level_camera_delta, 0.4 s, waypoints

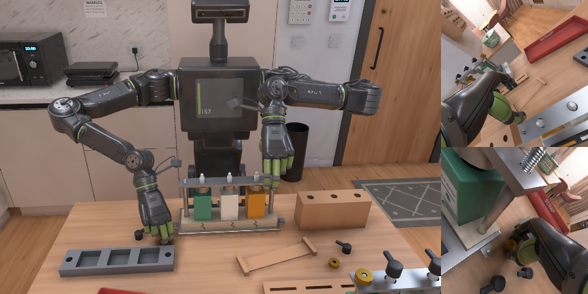R -161 649 685, 0 100 1, 48 1 -88, 18, tips 15 29 124, 24 64 125, 7 61 123, -10 43 56, -22 42 51. L 123 458 693, 0 100 -1, -3 1 100, 63, tips 15 -8 124, 24 -86 126, 6 -86 125, -10 -40 66, -22 -39 59. Base. Camera 664, 0 47 88, 100 0 0

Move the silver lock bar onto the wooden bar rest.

R500501500500500500486t501513497i499492498m500497499r500500500l500500500 L423509545501496500501t500501500i500500500m500500500r500500500l500500499 B500500500
